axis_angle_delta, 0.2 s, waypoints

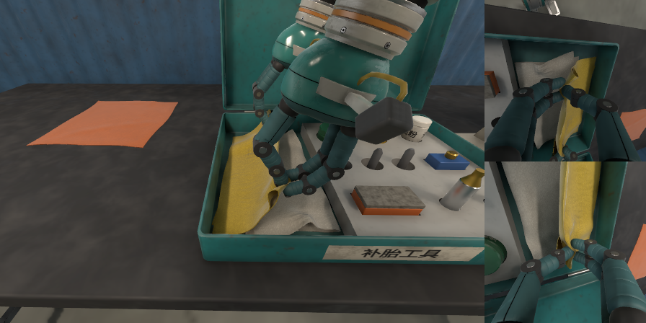R 478 -245 69, 14 26 -96, 42 86 29, 0, tips 0 4 141, 12 16 144, -12 18 145. L 330 -163 68, 12 25 -96, 43 86 28, 0, tips 0 3 140, 12 -7 144, -12 -7 144. Base. Head -26 37. Camera 186 -38 234, 72 -35 -61, -43 -90 0

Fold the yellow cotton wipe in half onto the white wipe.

right position: -0.6 -1.3 -0.6; rotation: -0.86 0.51 0.01 0.5; thumb: 0.0 2.0 -1.5; index: 0.0 -1.7 -0.7; middle: 0.0 -2.2 -0.9
left position: -0.7 -1.2 -0.7; rotation: -0.90 -0.20 -0.39 0.1; thumb: 0.0 -1.7 -1.1; index: 0.0 1.8 -0.9; middle: 0.0 1.7 -0.9
base: 0.0 0.0 0.0
